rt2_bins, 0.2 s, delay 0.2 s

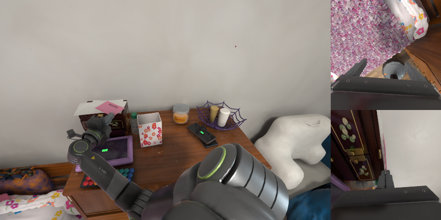R 628 -338 1262, 42 -91 0, 1 0 100, 1. L 641 235 1107, 0 0 -100, 0 -100 0, 110. Camera 112 -69 1666, 50 -65 -57, -79 -61 0

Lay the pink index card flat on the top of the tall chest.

0 126 132 144 128 128 128 255 128 128 128 128 128 128 0
